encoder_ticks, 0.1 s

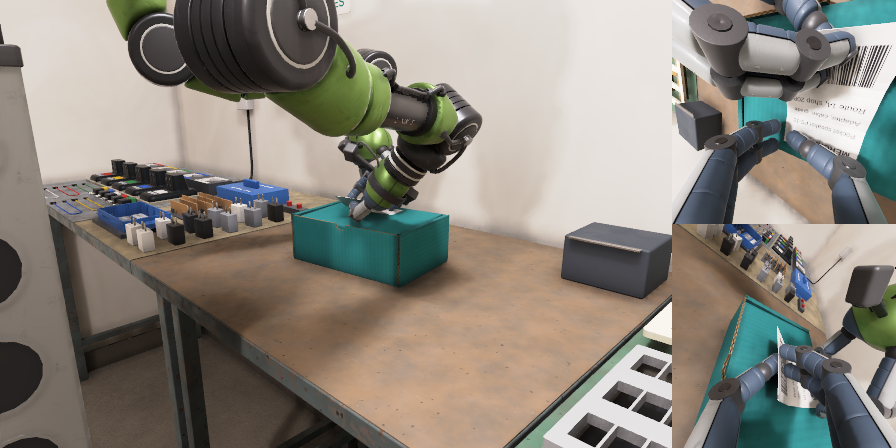R joints -9 -4 85 39 -92 -40, 430 21 119, 27 87 -42, 72 11 68, 0, tips 0 -9 146, 12 3 146, -12 5 145. L joints -21 11 80 -9 -96 -61, 510 9 108, 7 -49 -87, -12 86 -50, 6, tips 0 11 145, 12 -12 146, -12 -12 147. Torso joints 807. Base. Camera -136 -575 299, 63 73 -26, 75 -66 -3
1941,2003,3014,2492,1002,1597,0,0,-9,146,12,3,146,-12,5,145,1808,2171,2962,1947,959,1350,6,0,11,145,12,-12,146,-12,-12,147,807,0,0,2048

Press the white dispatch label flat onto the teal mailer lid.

1941,2003,3015,2491,1002,1598,0,0,4,141,12,-8,141,-12,-3,141,1837,2150,2985,1944,961,1320,8,0,13,146,12,-12,147,-12,-12,147,807,0,0,2048
